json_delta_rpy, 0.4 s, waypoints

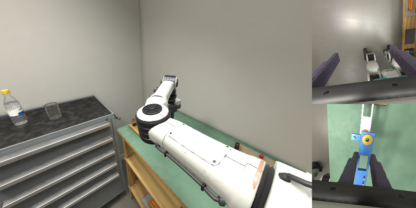R 545 -475 142, 2 0 -100, -6 -100 0, 30. L 409 163 319, 0 0 -100, 0 -100 0, 128. Base. Head -40 25. Camera 141 -59 561, 70 -58 -42, -64 -77 0

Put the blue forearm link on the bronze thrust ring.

{"right": {"position": {"x": 6.5, "y": 1.6, "z": -13.5}, "rotation": {"roll": 0.0, "pitch": -0.4, "yaw": 2.6}, "grip": 0.00}, "base": {"forward": 0.1, "left": 0.0, "turn_left": 0.0}}
